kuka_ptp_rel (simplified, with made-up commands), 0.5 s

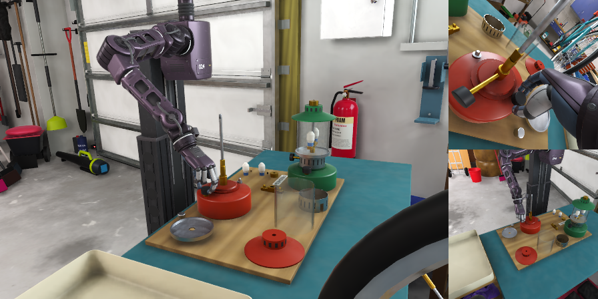R joints 36 86 -79 89 46 -15 52, 388 -492 915, -1 0 -100, 98 -20 -1, 29, tips 12 19 104, 20 60 106, 5 61 106, -8 34 54, -18 33 48. Torso joints 802. Base. Camera 861 -1261 1281, -45 85 -28, 89 46 -4

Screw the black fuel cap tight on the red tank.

PTP_REL {A1 0.20, A2 -0.74, A3 -0.14, A4 -6.38, A5 67.98, A6 2.31, A7 -79.00}
GRIP(29.5)
SET_ring({ring_x 0.1, ring_y 0.0, ring_z 0.9})
SET_little({little_x 0.0, little_y -0.4, little_z 1.0})
